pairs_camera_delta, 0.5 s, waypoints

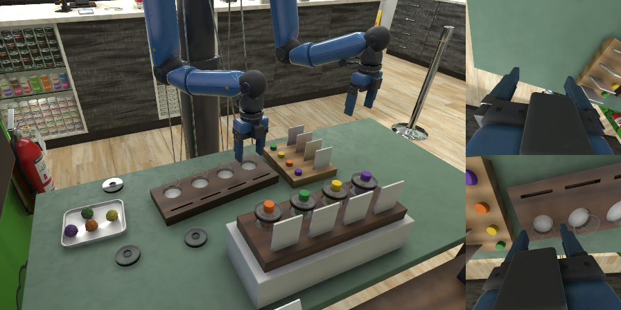R 50 -4 950, -2 82 57, -86 28 -43, 66. L 425 -161 1046, -1 83 56, -83 31 -47, 94. Base. Camera 1466, 1 -83 -56

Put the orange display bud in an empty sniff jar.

R: position x=-63 y=-4 z=-49 rotation rx=+0.1 ry=-7.6 rz=-5.5 | L: position x=+0 y=+0 z=+0 | base forward=+0 left=+0 turn_left=+0.0
